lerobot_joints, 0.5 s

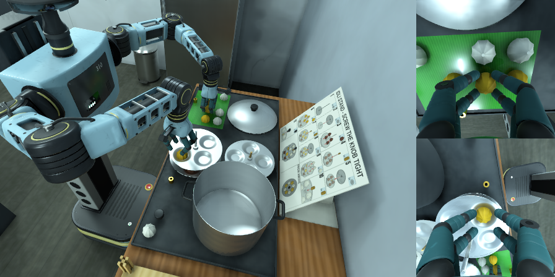R joints 113 28 -104 104 -71 83 82, 430 -58 946, 0 -1 -100, -99 17 0, 28, tips 18 -22 131, 19 22 131, -19 22 131, -19 -22 131. L joints 86 67 -94 111 -94 83 -46, 444 289 836, 0 0 -100, 0 -100 0, 18, tips 19 17 130, 19 -17 131, -19 -18 131, -19 18 131. Torso joints 619. Base. Camera 630 -538 1556, -14 66 -74, 96 27 5
{"right_j1.pos": 112.9, "right_j2.pos": 27.6, "right_j3.pos": -104.4, "right_j4.pos": 103.6, "right_j5.pos": -71.3, "right_j6.pos": 82.5, "right_j7.pos": 82.1, "right_grip.pos": 25, "right_thumb_x.pos": 18.0, "right_thumb_y.pos": -22.1, "right_thumb_z.pos": 131.0, "right_index_x.pos": 18.6, "right_index_y.pos": 22.2, "right_index_z.pos": 131.3, "right_middle_x.pos": -18.6, "right_middle_y.pos": 22.0, "right_middle_z.pos": 131.0, "right_ring_x.pos": -18.6, "right_ring_y.pos": -22.0, "right_ring_z.pos": 131.0, "left_j1.pos": 86.5, "left_j2.pos": 66.8, "left_j3.pos": -94.5, "left_j4.pos": 110.6, "left_j5.pos": -94.2, "left_j6.pos": 83.0, "left_j7.pos": -45.7, "left_grip.pos": 16, "left_thumb_x.pos": 18.9, "left_thumb_y.pos": 17.0, "left_thumb_z.pos": 130.3, "left_index_x.pos": 18.6, "left_index_y.pos": -17.2, "left_index_z.pos": 130.7, "left_middle_x.pos": -18.6, "left_middle_y.pos": -17.5, "left_middle_z.pos": 130.6, "left_ring_x.pos": -18.6, "left_ring_y.pos": 17.8, "left_ring_z.pos": 130.8, "t1.pos": 618.6, "forward.pos": 0.0, "left.pos": 0.0, "turn_left.pos": 0.0}

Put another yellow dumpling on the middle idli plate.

{"right_j1.pos": 113.4, "right_j2.pos": 53.0, "right_j3.pos": -114.6, "right_j4.pos": 130.1, "right_j5.pos": -82.9, "right_j6.pos": 77.3, "right_j7.pos": 83.2, "right_grip.pos": 25, "right_thumb_x.pos": 18.0, "right_thumb_y.pos": -22.3, "right_thumb_z.pos": 131.1, "right_index_x.pos": 18.6, "right_index_y.pos": 22.5, "right_index_z.pos": 131.4, "right_middle_x.pos": -18.6, "right_middle_y.pos": 21.5, "right_middle_z.pos": 131.3, "right_ring_x.pos": -18.6, "right_ring_y.pos": -21.7, "right_ring_z.pos": 131.2, "left_j1.pos": 92.6, "left_j2.pos": 46.4, "left_j3.pos": -89.3, "left_j4.pos": 95.2, "left_j5.pos": -87.9, "left_j6.pos": 92.1, "left_j7.pos": -43.9, "left_grip.pos": 2, "left_thumb_x.pos": 18.7, "left_thumb_y.pos": 13.5, "left_thumb_z.pos": 129.4, "left_index_x.pos": 18.6, "left_index_y.pos": -12.1, "left_index_z.pos": 128.8, "left_middle_x.pos": -18.6, "left_middle_y.pos": -13.4, "left_middle_z.pos": 129.4, "left_ring_x.pos": -18.6, "left_ring_y.pos": 12.5, "left_ring_z.pos": 129.3, "t1.pos": 618.5, "forward.pos": -0.1, "left.pos": 0.1, "turn_left.pos": 0.0}
